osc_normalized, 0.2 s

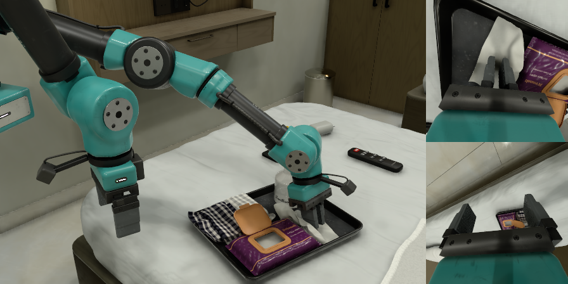R 573 0 734, 0 0 -100, -80 60 0, 94. L 825 397 528, 24 -10 -97, -41 -91 -1, 12. Camera 999 -498 1170, -40 81 -44, 90 43 -2

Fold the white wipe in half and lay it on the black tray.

[0.000, 0.000, 0.000, 0.000, 0.000, 0.000, -1.00, 0.032, 0.037, 0.047, 0.057, -0.039, 0.019, 0.56]
